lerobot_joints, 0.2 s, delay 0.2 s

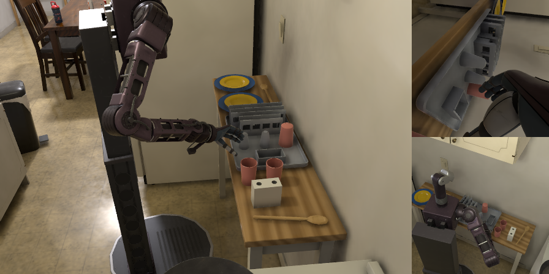R joints -41 36 -8 115 -35 -9 -6, 307 -247 105, 71 -40 -58, 49 87 0, 74, tips 13 -4 105, 18 82 105, 3 82 106, -10 83 102, -24 83 88. Torso joints 902. Base. Camera -75 -1303 871, 21 82 -54, 96 -27 -4
{"j1.pos": -41.3, "j2.pos": 36.3, "j3.pos": -8.0, "j4.pos": 115.3, "j5.pos": -35.1, "j6.pos": -9.5, "j7.pos": -5.8, "grip.pos": 92, "thumb_x.pos": 13.0, "thumb_y.pos": -4.4, "thumb_z.pos": 104.7, "index_x.pos": 18.1, "index_y.pos": 82.3, "index_z.pos": 105.3, "middle_x.pos": 2.9, "middle_y.pos": 82.4, "middle_z.pos": 105.7, "ring_x.pos": -10.3, "ring_y.pos": 82.9, "ring_z.pos": 102.2, "little_x.pos": -23.6, "little_y.pos": 83.1, "little_z.pos": 88.4, "t1.pos": 902.2, "forward.pos": 0.0, "left.pos": 0.0, "turn_left.pos": 0.0}

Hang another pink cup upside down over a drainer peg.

{"j1.pos": -45.7, "j2.pos": 28.8, "j3.pos": 3.7, "j4.pos": 106.2, "j5.pos": -37.8, "j6.pos": 5.1, "j7.pos": -6.1, "grip.pos": 92, "thumb_x.pos": 13.1, "thumb_y.pos": -4.4, "thumb_z.pos": 104.7, "index_x.pos": 18.1, "index_y.pos": 82.4, "index_z.pos": 105.3, "middle_x.pos": 2.9, "middle_y.pos": 82.6, "middle_z.pos": 105.7, "ring_x.pos": -10.2, "ring_y.pos": 83.0, "ring_z.pos": 102.2, "little_x.pos": -23.5, "little_y.pos": 82.8, "little_z.pos": 88.6, "t1.pos": 902.2, "forward.pos": -0.1, "left.pos": 0.3, "turn_left.pos": 0.0}
